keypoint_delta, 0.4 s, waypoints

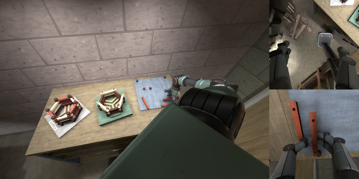R 319 770 540, 0 100 0, -15 0 99, 9, tips 0 -13 145, 12 14 146, -12 14 146. L -481 241 -94, 0 100 0, 71 0 71, 126, tips 0 75 145, 12 -74 147, -12 -74 147. Base. Head -45 50. Camera 1683, 0 77 64, 100 0 0

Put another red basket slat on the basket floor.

R370427506492500509505500491t500525486i500480491m500480491 L500500500499500500499500500 B500500500 E501500
